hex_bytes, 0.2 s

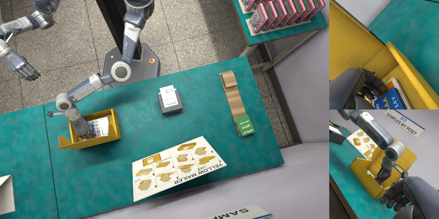R -677 991 394, 31 90 -29, 65 -43 -63, 45, tips 15 17 125, 21 77 125, 4 77 125, -12 78 122, -27 80 110. L -434 1115 107, 12 99 3, -24 0 97, 57, tips 15 -11 125, 21 -83 126, 4 -82 125, -12 -83 122, -27 -85 109. Base. Camera 1937, 0 98 19, 100 0 0

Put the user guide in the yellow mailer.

80080080080080080086B8008008008008008008008008008008008008008008007C982D6BC80080080068B800800800800800800800800800800800800800800800800800800
